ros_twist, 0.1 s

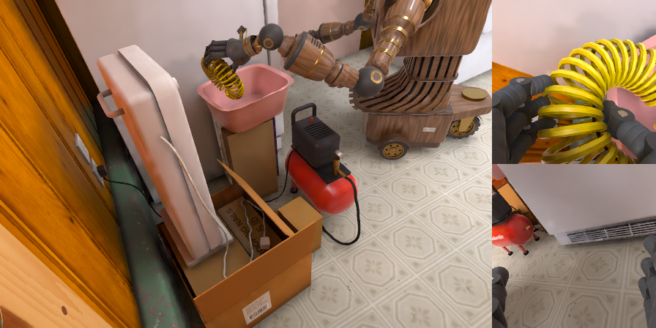R 536 -356 300, 33 91 -24, 83 -40 -39, 126, tips 0 -75 145, 23 74 147, 0 74 147, -23 74 147. L 716 536 677, 91 -13 -39, -41 -42 -81, 46, tips 0 33 145, 23 -29 146, 0 -31 147, -23 -26 146. Camera 323 1490 1099, 25 -71 -66, -97 -23 -13

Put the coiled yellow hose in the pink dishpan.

right_twist: {linear: {x: 0.000, y: 0.000, z: 0.000}, angular: {x: 0.00, y: 0.00, z: 0.00}}
right_gripper: {position: 0.126}
right_thumb: {thumb_x: 0.000, thumb_y: 0.000, thumb_z: 0.000}
right_index: {index_x: 0.000, index_y: 0.000, index_z: 0.000}
right_middle: {middle_x: 0.000, middle_y: 0.000, middle_z: 0.000}
right_ring: {ring_x: 0.000, ring_y: 0.000, ring_z: 0.000}
left_twist: {linear: {x: 0.007, y: -0.030, z: -0.156}, angular: {x: 0.17, y: 0.04, z: -0.04}}
left_gripper: {position: 0.031}
left_thumb: {thumb_x: 0.000, thumb_y: 0.000, thumb_z: 0.000}
left_index: {index_x: 0.000, index_y: 0.000, index_z: 0.000}
left_middle: {middle_x: 0.000, middle_y: 0.000, middle_z: 0.000}
left_ring: {ring_x: 0.000, ring_y: 0.000, ring_z: 0.000}
